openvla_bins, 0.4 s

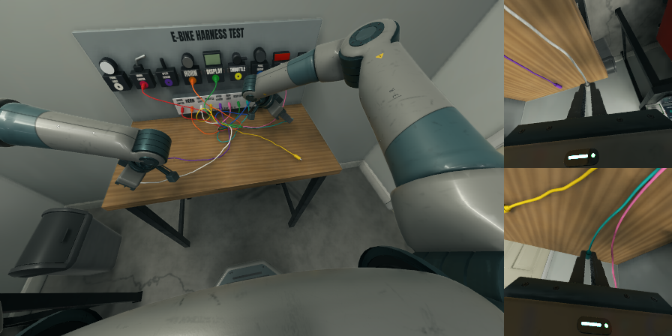R 170 -229 782, 65 19 74, -40 -74 54, 13. L -413 40 558, -70 34 63, -14 80 -59, 12. Base. Camera 556, 0 -59 -81

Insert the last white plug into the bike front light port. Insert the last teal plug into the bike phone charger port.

134 105 99 129 95 83 0 113 71 116 128 159 170 0 128 128 128
